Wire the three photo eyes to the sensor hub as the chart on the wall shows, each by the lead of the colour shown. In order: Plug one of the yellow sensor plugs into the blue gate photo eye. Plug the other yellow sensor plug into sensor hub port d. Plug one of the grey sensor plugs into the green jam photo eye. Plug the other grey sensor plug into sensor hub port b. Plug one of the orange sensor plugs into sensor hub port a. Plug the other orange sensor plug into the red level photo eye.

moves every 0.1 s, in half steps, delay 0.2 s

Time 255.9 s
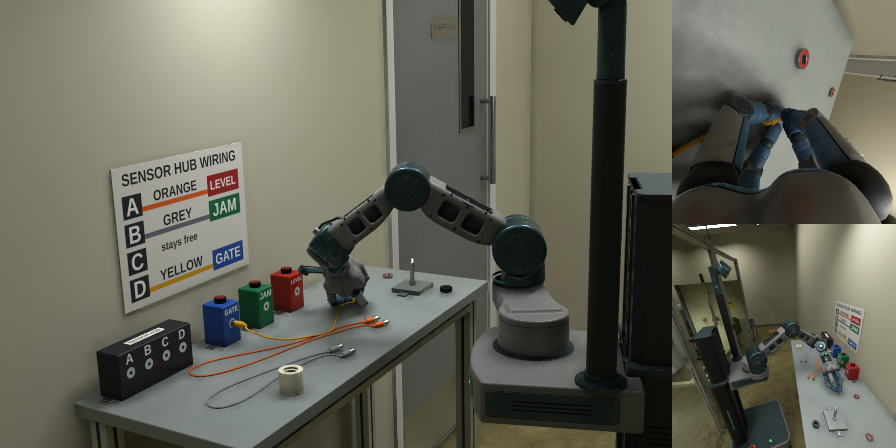C513 R506663770524565572582446522010t500481656i507500660m500511660r482500656e535581699

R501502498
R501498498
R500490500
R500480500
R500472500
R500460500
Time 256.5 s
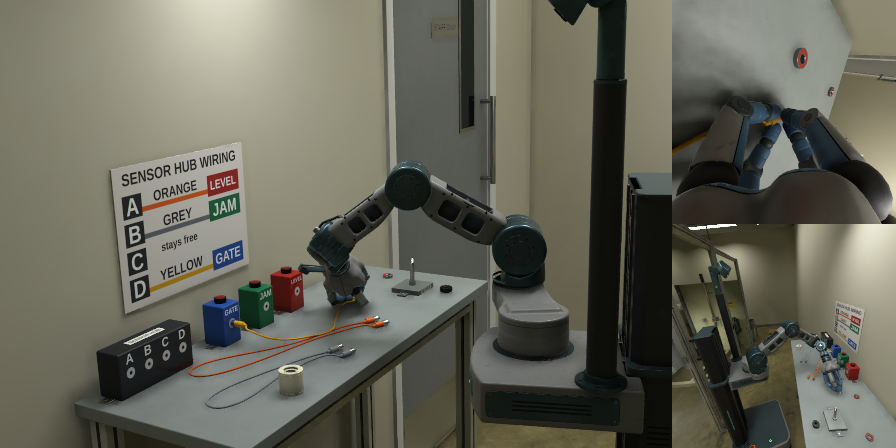C513 R506661770524565572581446522011t500481656i507500660m500511660r481500656e536581699

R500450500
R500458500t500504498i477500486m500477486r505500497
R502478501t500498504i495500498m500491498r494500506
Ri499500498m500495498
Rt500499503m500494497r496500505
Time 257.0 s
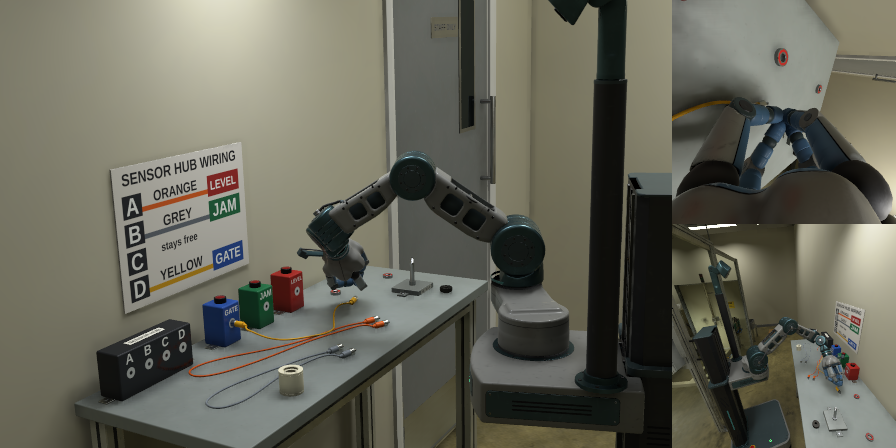C513 R506652770524566572582446522006t500486654i507500660m500511660r490500652e538575698

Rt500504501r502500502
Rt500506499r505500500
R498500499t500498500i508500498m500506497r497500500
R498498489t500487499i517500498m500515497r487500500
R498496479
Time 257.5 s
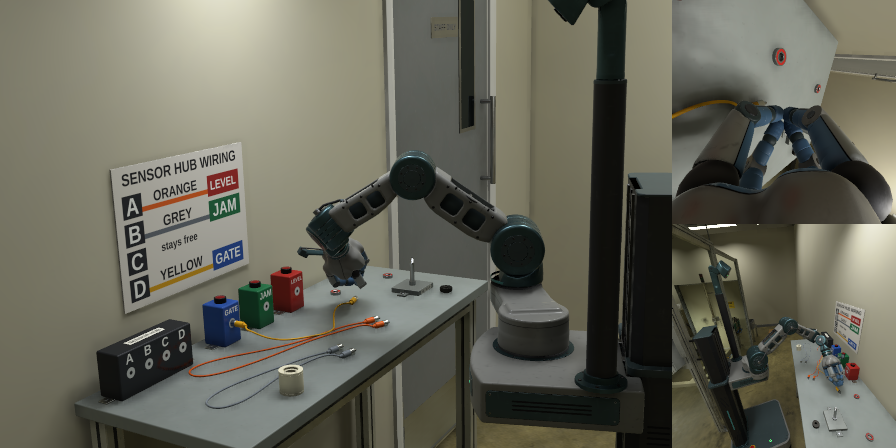C513 R506651770524565572582446522006t500487658i509500660m500512660r487500658e538575698

R499494467499500502500r490500500
R498494459
R499494454
R498494456
R498494466
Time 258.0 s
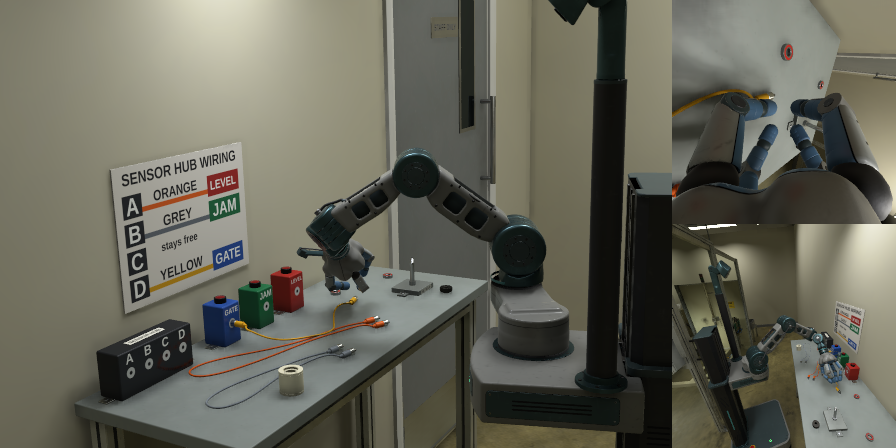C513 R506650763524566571582447522033t500474657i526500658m500526657r474500658e539573695

R499496477
R498500489
hold
R500500500
hold
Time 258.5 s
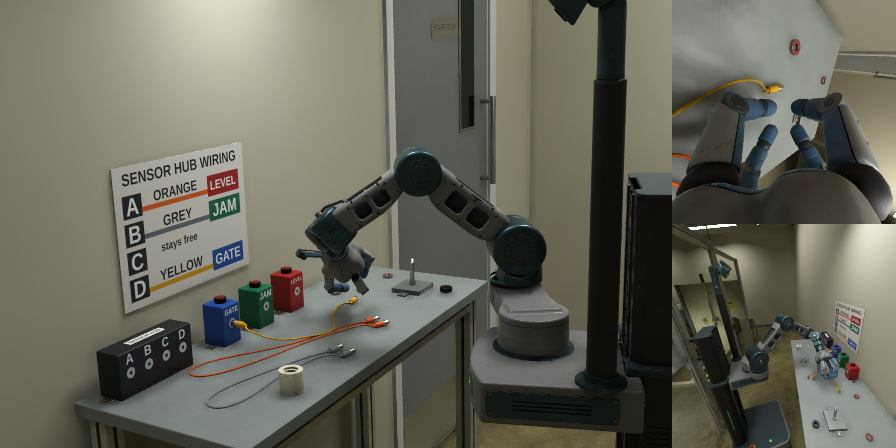C513 R505649756524566571582447522034t500474657i526500658m500527657r474500658e540572691

hold
R499508512500506500500
R495516526500510500500
R495526541497514500500
R494532548497514500500
R497534545499514502500
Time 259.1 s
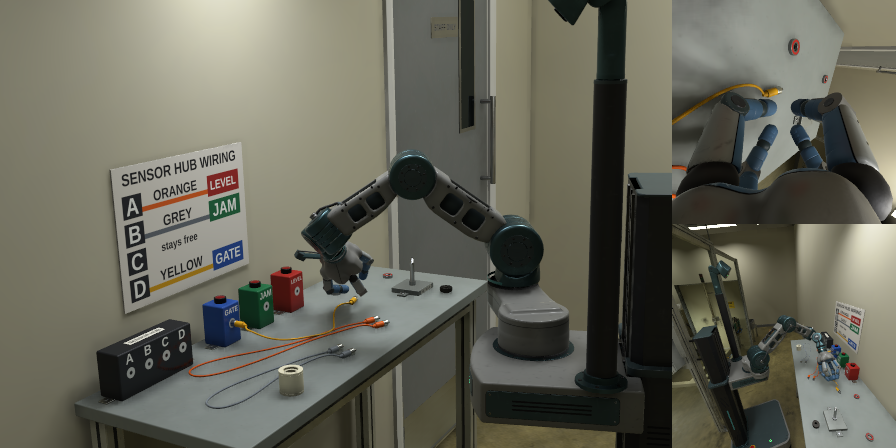C513 R505651760527566570583447518034t500474657i526500658m500527657r474500658e537574692

R497534538499510502500
R502528524
R504522515
R504518505
R502516501
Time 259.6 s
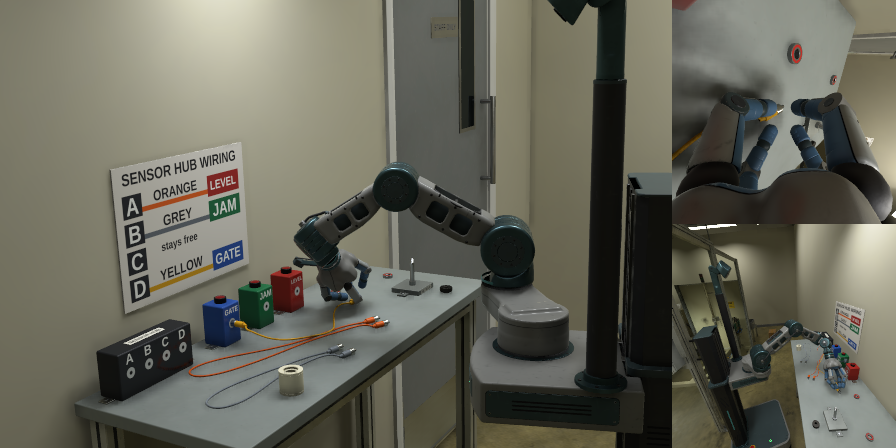C513 R505660769533568566584448511034t500474657i526500658m500527657r474500658e530581700

R500512500
R500506500500500500500
hold
Rt500503501i494500500m500495500r503500501
R500506500
Rt500503501m500495500r504500501
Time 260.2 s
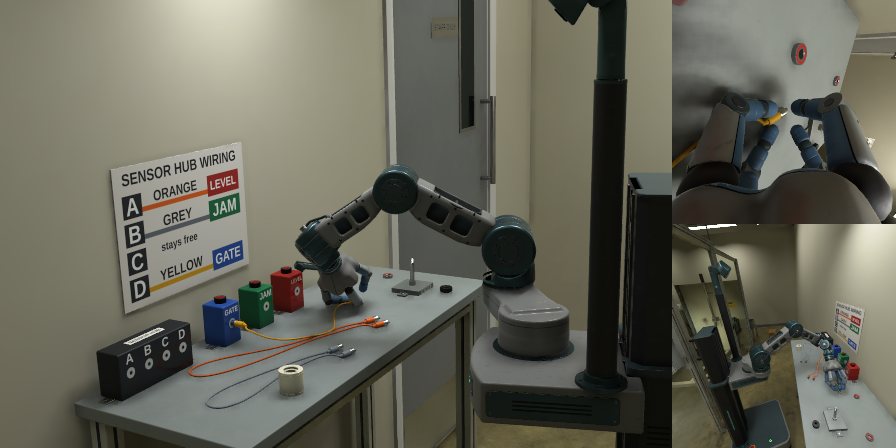C513 R505662769533567566585448511032t500475656i526500658m500527657r476500657e529583700

Rt500499501i494500500m500495500
Ri494500500m500495500r499500500
Rt500498500i494500500m500495500
Ri494500500m500495500
Ri494500500m500495500
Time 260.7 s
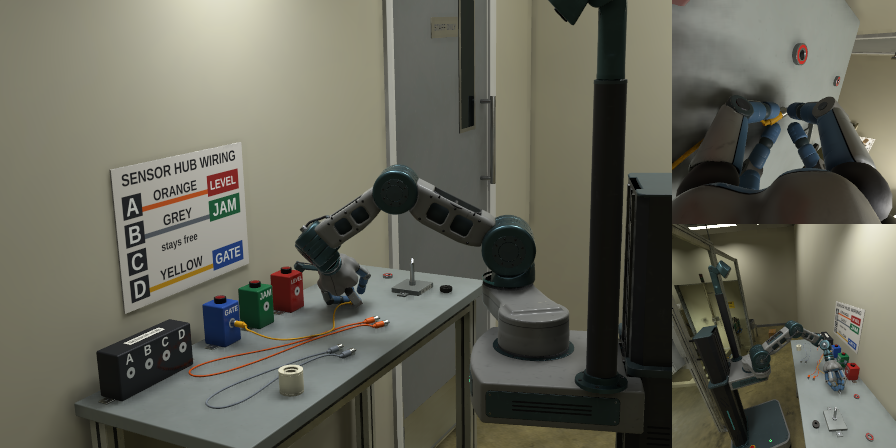C513 R505662769533567566585448511022t500479657i518500658m500520658r480500658e529583700

Ri494500500m500495500
Ri494500500m500495500
Ri494500500m500495500
Ri495500499m500494500
Rm500493499
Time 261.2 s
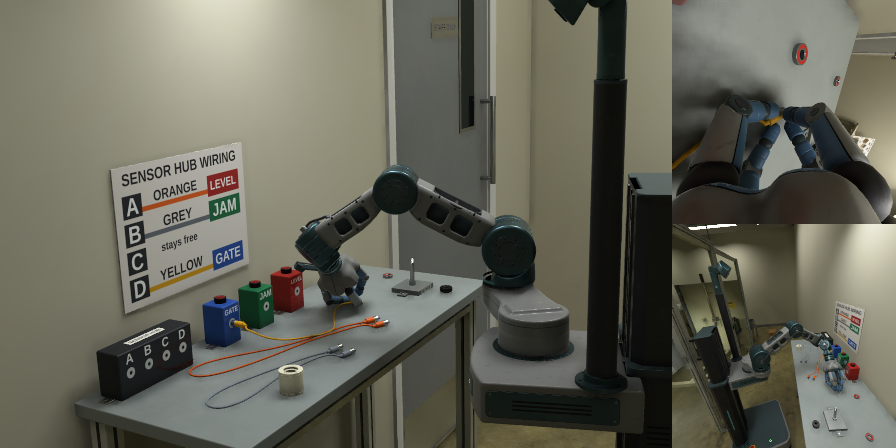C513 R505662769533567566585448511016t500479657i510500658m500513658r479500657e529583700

Rt500501500i492500496m500493496r504500499
Rt500506497i484500491m500486491r512500495
Rt500511494i477500485m500479485r519500490
Rt500512494i476500484m500477485r519500490
Rt500507497i483500490m500484491r511500494
